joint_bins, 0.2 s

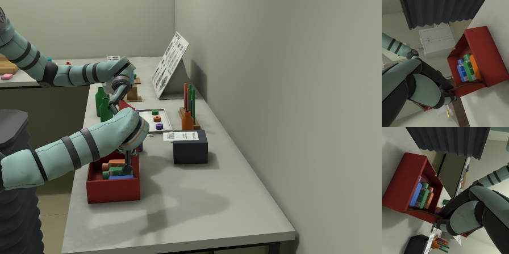R joints 29 31 -17 88 125 -101 -102, 464 -120 933, 47 60 -64, -79 61 0, 0, tips 13 32 104, 17 43 105, 4 46 105. L joints 25 39 -19 95 123 -89 -103, 451 144 933, 53 -55 -65, 72 69 0, 0, tips 13 -32 104, 17 -43 104, 4 -45 105. Torso joints 315. Base. Camera 495 -1180 1383, 11 93 -34, 99 -11 0

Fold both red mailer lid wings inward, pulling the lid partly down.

110 124 133 158 92 156 148 0 128 128 128 128 129 128 128 128 128 110 124 133 156 90 159 149 0 128 128 128 128 128 128 128 128 128 128 128 128 128
